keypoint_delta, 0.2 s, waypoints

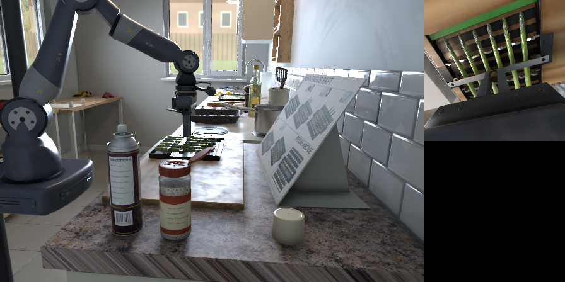R -78 214 1005, 1 100 0, -10 0 -100, 15. Base. Camera 285, 0 23 97, 100 -1 0

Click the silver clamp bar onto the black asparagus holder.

R500511500499499495500499506 B500500500
